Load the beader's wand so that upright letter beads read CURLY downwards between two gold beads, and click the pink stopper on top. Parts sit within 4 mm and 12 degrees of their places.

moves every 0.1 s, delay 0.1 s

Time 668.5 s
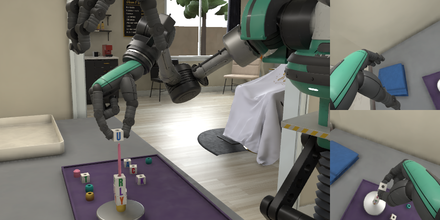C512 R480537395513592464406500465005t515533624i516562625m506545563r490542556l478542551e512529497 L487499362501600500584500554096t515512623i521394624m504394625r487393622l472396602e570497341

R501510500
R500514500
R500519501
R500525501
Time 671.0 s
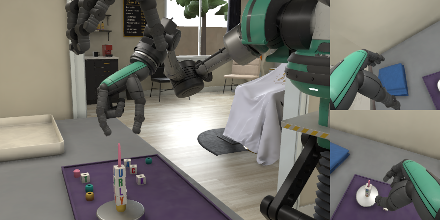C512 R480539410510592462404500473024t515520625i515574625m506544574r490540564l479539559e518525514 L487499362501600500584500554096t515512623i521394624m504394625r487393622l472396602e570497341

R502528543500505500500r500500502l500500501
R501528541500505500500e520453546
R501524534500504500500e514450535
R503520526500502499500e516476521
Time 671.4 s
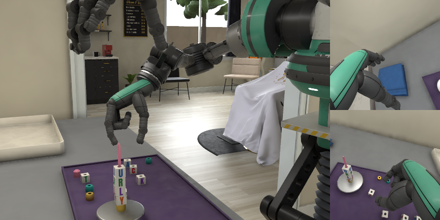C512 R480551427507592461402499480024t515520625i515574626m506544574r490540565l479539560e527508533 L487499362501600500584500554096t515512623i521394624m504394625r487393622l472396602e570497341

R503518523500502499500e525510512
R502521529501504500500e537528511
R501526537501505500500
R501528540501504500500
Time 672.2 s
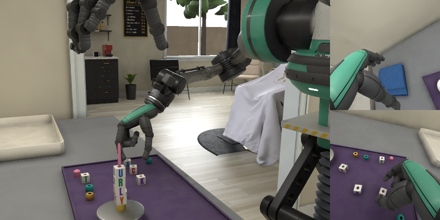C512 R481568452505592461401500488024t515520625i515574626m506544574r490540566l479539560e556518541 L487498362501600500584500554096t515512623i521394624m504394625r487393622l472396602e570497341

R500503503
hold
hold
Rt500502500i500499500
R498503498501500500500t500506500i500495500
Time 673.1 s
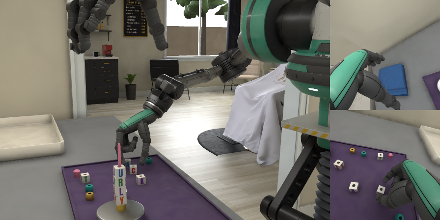C512 R479573452505592462401500488014t516526625i515568626m506544574r490540566l479539560e554519541 L487499362501600500584500554096t515512623i521394624m504394625r487393622l472396602e570497341

R500506500t499505500i500494500
Rt499505500i500494500
Rt500505500i501494500
Rt500502499i500497499
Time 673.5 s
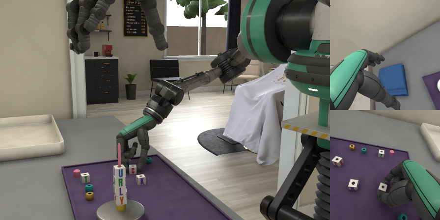C512 R479575452505592461401500488006t515531625i515562626m506544574r490540566l479539560e553519541 L487498362501600500584500554096t515512623i521394624m504394625r487393622l472396602e570497341

R500499500t501506498i501494498m500500499l500500499
R500492500t501511496i501490496m500500497r500500497l500500497
R500484498t501513496i502489496l501500497
R500474490500499500500m500500497r500500497
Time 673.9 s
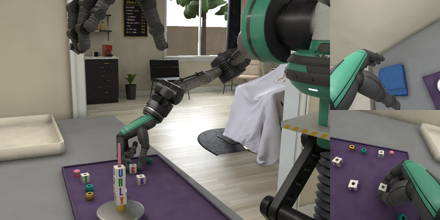C512 R479573452505592461401500488005t515532624i515561625m507544572r490540564l479539558e553519541 L487499362501600500584500554096t515512623i521394624m504394625r487393622l472396602e570497341

R499467480500497500500i502488497m500500497r500500497l501501498
R499466468500494500500m500500497l500500498e463483495
R499470460500493500500m500500497r500500497l500500498e451474491
R499478466500495500500i502488496m500500497r500500497l500500498e457473490
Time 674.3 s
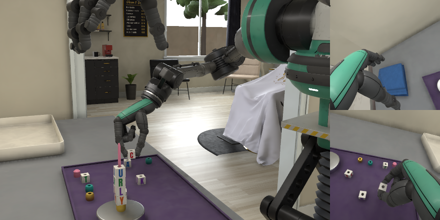C512 R479560441507592462402500482004t515533624i516561626m507544569r490540561l479540555e539512539 L487498362501600500584500554096t515512623i521394624m504394625r487393622l472396602e570497341

R499484477500497500500e469474492
R501487481500497500500m500500497r500501498l500501498e474473492
R500488483500497500500e477476491 L501499501
R498487482499497500500m500500497r499501498l500501498e485499490
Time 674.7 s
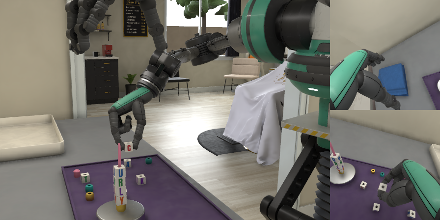C512 R479552430509592463403500476004t515533624i516560626m507544565r491541558l479540552e527501535 L487498362501600500584500554096t515512623i521394624m504394625r487393622l472396602e570497341

R498483474499496500500e491540480
R499477463500494500500
R500473456500493500500t502512497m500501499r500502499l500501499
R500471453500493500500
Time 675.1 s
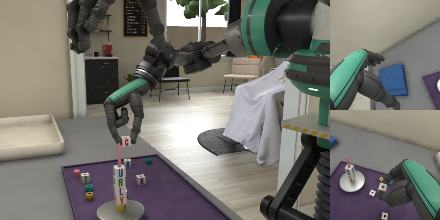C512 R479545418512592463405500470004t515533624i516560626m507544563r490541556l478541551e520519522 L487498362501600500584500554096t515512623i521394624m504394625r487393622l472396602e570497341

R500475454499494500500
R499482457499495501500
R499490466
R500496476
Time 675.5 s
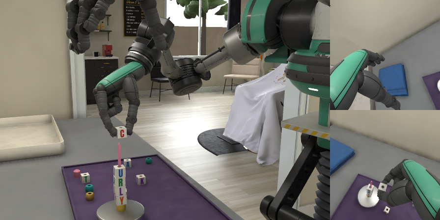C512 R479536399515592464408500462005t515532625i516560626m507545562r490543556l478542550e512526501 L487499361501600500584500554096t515512623i521394624m504394625r487393622l472396602e570497341

R500499487
R501499496500500500500
hold
hold
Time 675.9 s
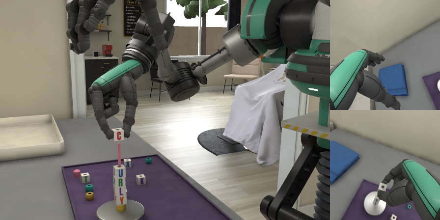C512 R479536394515592465408500462005t515532625i516560626m507545562r490543556l478542550e511527498 L487498362501600500584500554096t515512623i521394624m504394625r487393622l472396602e570497341

hold
hold
R500503500
R500506501
R501510501
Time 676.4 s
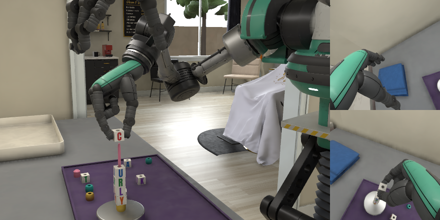C512 R479537394515592465407500462005t515532625i516560626m507545562r490543556l478542550e512528498 L487498362501600500584500554096t515512623i521394624m504394625r487393622l472396602e570497341

R501512501
R501517500
R500522500
R500520500
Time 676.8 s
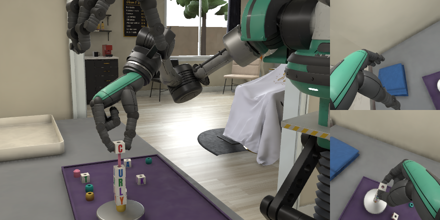C512 R480544395515592464408500462005t515532625i516560626m507545562r490543556l478542550e514530500 L487498362501600500584500554096t515512623i521394624m504394625r487393622l472396602e570497341

R500515500
R500508500
hold
hold
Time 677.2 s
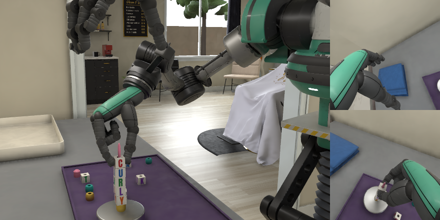C512 R479549395515592464407500462005t515532625i516560626m507545562r490543556l478542550e515531501 L487498362501600500584500554096t515512623i521394624m504394625r487393622l472396602e570497341

hold
hold
R500500500t502508498i501493498
Rt500502500i500498500
Rt500499500i500501500
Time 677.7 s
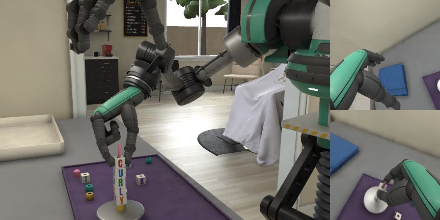C512 R479549394515592464407500462006t516532625i516561626m507545562r490543556l478542550e515531501 L487498362501600500584500554096t515512623i521394624m504394625r487393622l472396602e570497341

Rt500499500i500501500
R500497500t500498500i500502500
R500493502t500498500i500502500
R496488509500499500500t500494499i500506499m500500502r500499502l500499501
R491488518500497500500t499490499i499511499m500497504r500497503l501498505
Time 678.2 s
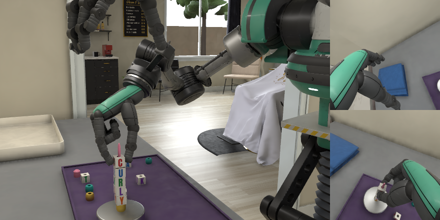C512 R479547395515592464408500462010t516529625i516564626m507545562r490543556l478542550e515530502 L487499362501600500584500554096t515512623i521394624m504394625r487393622l472396602e570497341

R483502524500492500500m500498507r500498506l500499504
R476520527500487499500m500498508r500499504l501498504
R473533526499485499500m499500506l500499504
R474539523499484500500m499501504r500500502l501499504
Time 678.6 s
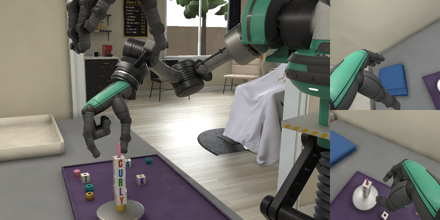C512 R471551405520592467414501449023t515520624i515574625m507543571r490540561l478539555e517525511 L487498362501600500584500554096t515512623i521394624m504394625r487393622l472396602e570497341

R477539521500486501500m500501502r500500502
R481535518500488501500m500501502r500500502
R487526514500492500500r500500502l500500501
R492516509500496500500m500500501r500500502
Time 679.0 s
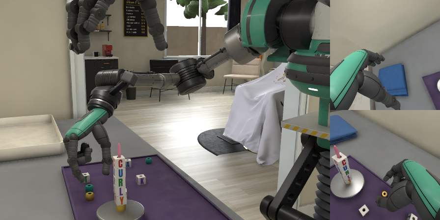C512 R462566414526592471425500433024t514520624i515574625m506544574r490540564l479539559e518526512 L487499362501600500584500554096t515512623i521394624m504394625r487393622l472396602e570497341

R496507505r500500502
hold
hold
hold
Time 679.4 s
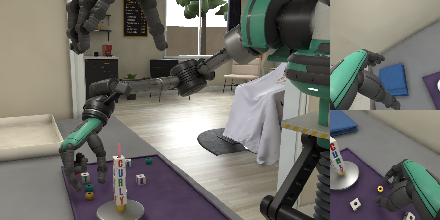C512 R460569416527592471427500432024t514520624i515574625m506544574r490540566l478539559e518526512 L487498362501600500584500554096t515512623i521394624m504394625r487393622l472396602e570497341

R500503496t501504500i500496500
R499507494
R499510495t500504500i500496500
R500511497t500503500i500496500
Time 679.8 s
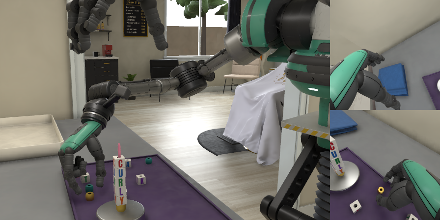C512 R460572414527592471427500432019t515523624i515571625m506543574r490540566l478539559e518528510 L487498362501600500584500554096t515512623i521394624m504394625r487393622l472396602e570497341

R501510499t500503500i500496500
R500507500i500496500
R500503500t500503500i500496500
Rt500503500i500496500
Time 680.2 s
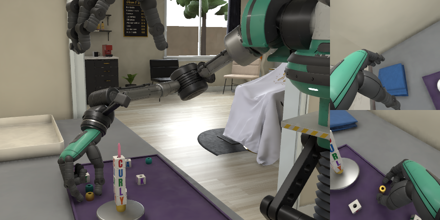C512 R460575414527592471427500432014t515526624i515567625m506543574r490540566l478539559e518529510 L487498362501600500584500554096t515512623i521394624m504394625r487393622l472396602e570497341

Rt500503500i500496500
R500498500t500503500i500496500
R500493500t500503500i500496500
R500487500500501500500t499503500i500495500
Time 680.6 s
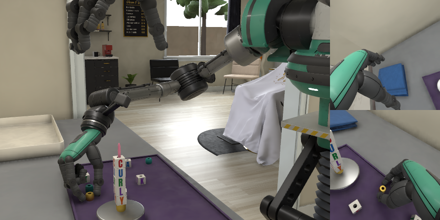C512 R460574414527592471427500432008t515530624i515562625m506543574r490540566l478539559e518529510 L487498362501600500584500554096t515512623i521394624m504394625r487393622l472396602e570497341

R502477498500503500500t500503500i501495500
R505469495500505500500t500503500i501495500
R510463490500508500500t500503500i500495500e495488505
R515460486500510500500t500503500i500495500
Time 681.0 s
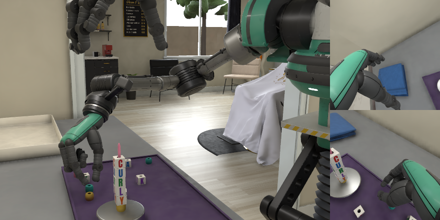C512 R463560411523592469420500439001t515534624i516555626m506543574r490540566l478539559e517525512 L487498362501600500584500554096t515512623i521394624m504394625r487393622l472396602e570497341

R517458483500512500500t500503501i501495500
R519460482500512500500t500504500
R519461481500512500500t500504500
R520464480500511500500t500506500
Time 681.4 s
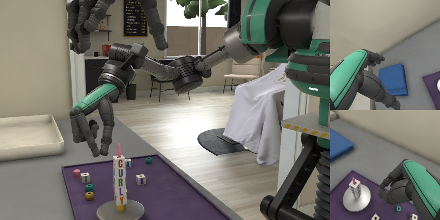C512 R470545404518592466412500453000t515537624i517551626m506543574r490540566l478539559e514524509 L487499362501600500584500554096t515512623i521394624m504394625r487393622l472396602e570497341

R520472479500509500500
R520481479500506500500i500499500
R516491483t500505498i500494498m500500499
R511497489500501499500m500500497r500500498l500501498
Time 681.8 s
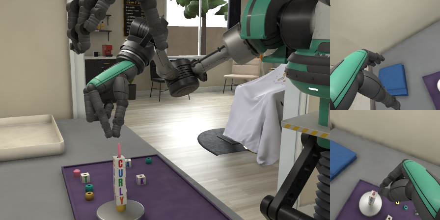C512 R478536395514592464408499461000t515540625i517552626m506544574r490540566l478539559e511525500 L487498362501600500584500554096t515512623i521394624m504394625r487393622l472396602e570497341

R506500495i501494498r500500497l501500497
Rm500500497l501500497
Rm500500497r500500497l500501498
Rr500501498
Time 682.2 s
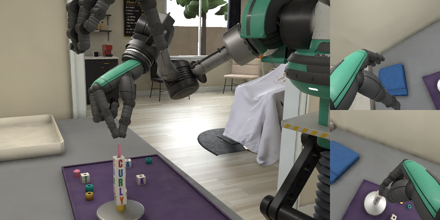C512 R479536394515592464408500462000t515540624i517551625m506544570r490540562l479540556e511526499 L487498362501600500584500554096t515512623i521394624m504394625r487393622l472396602e570497341

Rt501504499i501496499m500500498
R498496504t500498499i499502500m500500501r500500501l501500500
R496493510500499500500t500487500i498514501m500500503r500500502l500500502
R491495517500497500500t500481500i498523500m500500505r500498503
R486501522500495500500t500483500m500500504r500499503
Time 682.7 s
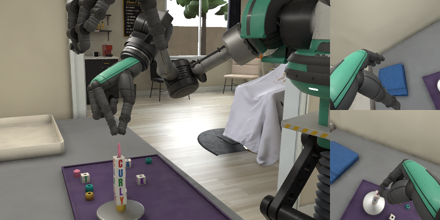C512 R477534398516592464408500460008t515529624i516562627m506544572r490540563l478540557e511524502 L487498362501600500584500554096t515512623i521394624m504394625r487393622l472396602e570497341

R484518521500491500500l500500501
R484534516500487500500r500501502l501499502
R483542513500485500500t500499500
R483543513500485500500
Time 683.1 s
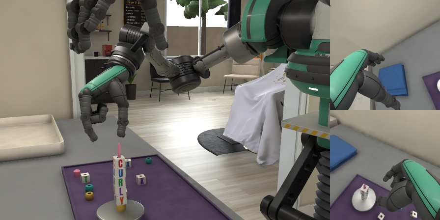C512 R471544405521592467415500447024t515520624i515574626m506543574r490540566l479540559e515523510 L487498362501600500584500554096t515512623i521394624m504394625r487393622l472396602e570497341

R483542515500486500500
R483540516500486500500
R484534516500488501500
R486528515500491501500
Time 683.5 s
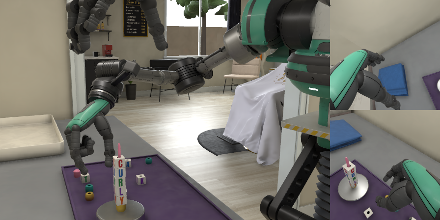C512 R464562411528592472428500430024t515520624i515574626m506543574r490540566l479539559e517525511 L487498362501600500584500554096t515512623i521394624m504394625r487393622l472396602e570497341

R490520511500495500500
R494513507500498500500
R498506504
hold
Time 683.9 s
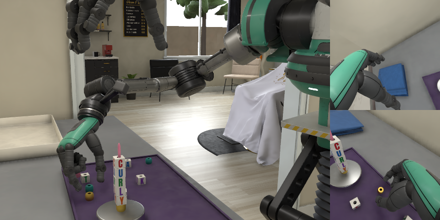C512 R460570416529592474433500426024t515520624i515574626m506543574r490540566l479539559e517527510 L487498362501600500584500554096t515512623i521394624m504394625r487393622l472396602e570497341

R500499500
hold
R500500499t500503500i500496500
R500503496t500505500i500494500
R499506494i500494500
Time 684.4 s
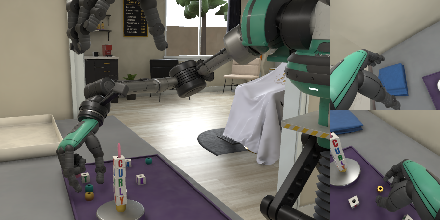C512 R460570415529592474433500426020t515522624i515571626m506543574r490540566l479539559e517527510 L487498362501600500584500554096t515512623i521394624m504394625r487393622l472396602e570497341

R499509495t500504500i500494500
R500510497t500504500i500494500
R501509499i500494500
R501506500t500504500i500494500
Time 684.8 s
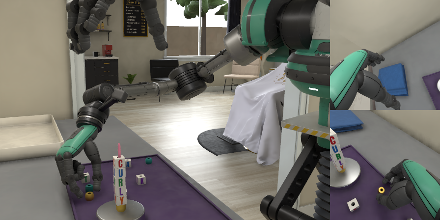C512 R460574413529592474433500426013t515526624i515565626m506543574r490540566l479539559e517529508 L487499362501600500584500554096t515512623i521394624m504394625r487393622l472396602e570497341

Rt500504500i500494500
Rt500504500i501494500
Rt500504500i501493500
Rt500502499i501495498
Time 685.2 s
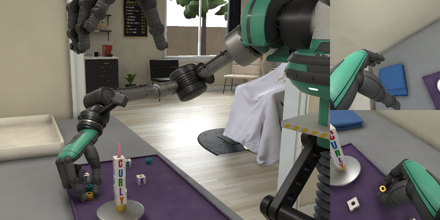C512 R460575414529592474433500426007t515529624i516559626m506543574r490540566l479539559e518529508 L487498362501600500584500554096t515512623i521394624m504394625r487393622l472396602e570497341

Rt501507498i501492497m500500498r500500498l500500499
R500499501t501512496i502489495m500500497r500500497l500500497
R500494500m500500497
R500487500t502513497i502489496m500500497r500500497l501500497
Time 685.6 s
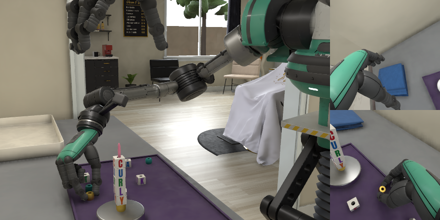C512 R460575414529592474433500426005t515530624i516557625m506544572r491540564l479539558e517529508 L487498362501600500584500554096t515512623i521394624m504394625r487393622l472396602e570497341

R502477498500503500500t502512497m500500497r499500497
R505469495500507500500m500500497l501501498
R510462490500511500500m500500497r500500497l500500498
R515459486500513500500
